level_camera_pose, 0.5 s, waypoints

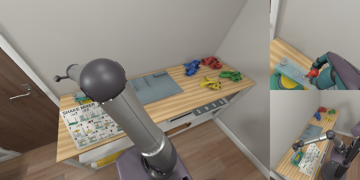R -334 540 515, -1 100 4, -32 -4 95, 14, tips 15 31 124, 24 59 126, 7 61 125, -10 43 56, -22 42 51. Base. Camera 833, 0 75 66, 100 0 0
R416635379499600504468496595014t500500500i500500500m500500500r500500500l500500500 B500500500

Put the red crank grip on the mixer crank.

R416642378498600504468495595000t501510497i499493498m499496498r500499500l501499501
